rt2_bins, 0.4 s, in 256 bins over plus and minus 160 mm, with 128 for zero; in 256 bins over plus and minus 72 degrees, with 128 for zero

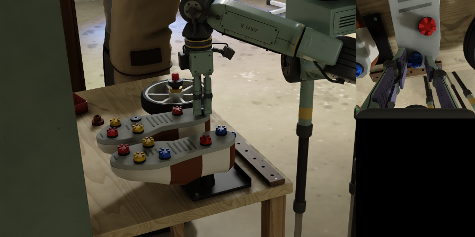R 616 104 153, 0 0 -100, -28 -96 0, 31. Base. Camera 1219 1278 756, -38 -82 -44, -90 44 -5

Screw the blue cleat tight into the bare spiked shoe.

0 128 128 128 128 129 209 189 128 128 128
